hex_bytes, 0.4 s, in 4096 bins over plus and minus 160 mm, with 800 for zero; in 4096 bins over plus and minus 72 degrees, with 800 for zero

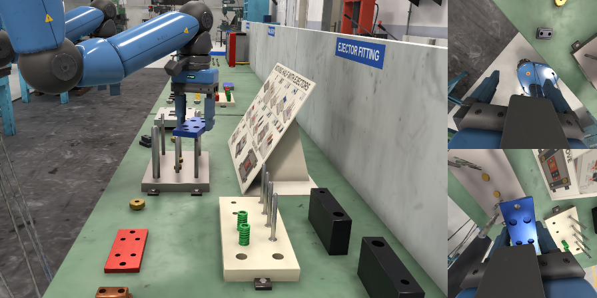R -60 231 900, 0 100 0, 96 0 -28, 55. L -345 216 1238, 0 100 0, 60 0 -80, 94. Base. Camera 398, 1 31 95, 100 -2 0

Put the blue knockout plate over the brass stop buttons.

BC34F58A080480165F83C800800800800800800000800800800
